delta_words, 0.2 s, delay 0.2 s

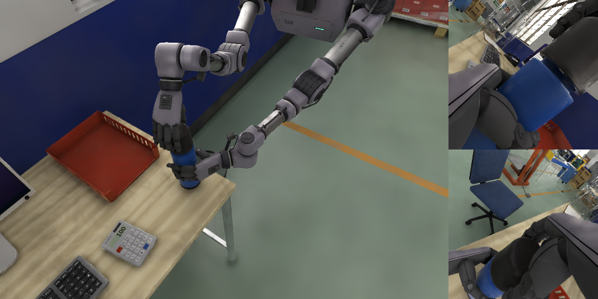R -171 661 595, 0 100 0, -17 0 -99, 81, tips 15 -1 124, 25 95 125, 5 95 126, -15 94 122, -38 94 107. L -192 780 604, -91 4 42, 42 7 91, 57, tips 15 -14 123, 25 -94 127, 5 -77 125, -14 -83 122, -37 -87 109. Camera 1656, -4 78 63, 100 6 0

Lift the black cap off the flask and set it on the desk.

R down 1 near 1 cw 46 close 6t500504500i499495500m500496500r500497500l500498501 L right 0 close 15t503451484i501517502m499513496r500504500l503508502
